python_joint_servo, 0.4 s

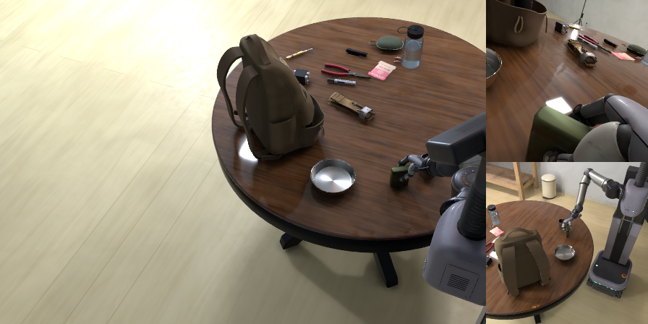R joints 81 126 54 130 -2 28 -46, 289 -412 812, 45 27 -85, 51 -86 0, 17, tips 12 24 104, 20 54 106, 5 54 105, -9 34 51. Torso joints 759. Camera 96 790 2268, 37 -55 -75, -89 -45 -11
arm.servo_j([1.410, 2.201, 0.935, 2.269, -0.042, 0.492, -0.802])
arm.gripper.move(0.017)
arm.move_thumb(0.012, 0.024, 0.104)
arm.move_index(0.020, 0.054, 0.106)
arm.move_middle(0.005, 0.054, 0.105)
arm.move_ring(-0.009, 0.034, 0.051)
torso.move(0.759)

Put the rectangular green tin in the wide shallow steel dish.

arm.servo_j([1.258, 2.184, 1.219, 2.399, 0.193, 0.626, -0.845])
arm.gripper.move(0.002)
arm.move_thumb(0.015, 0.038, 0.100)
arm.move_index(0.019, 0.046, 0.103)
arm.move_middle(0.005, 0.048, 0.103)
arm.move_ring(-0.009, 0.034, 0.050)
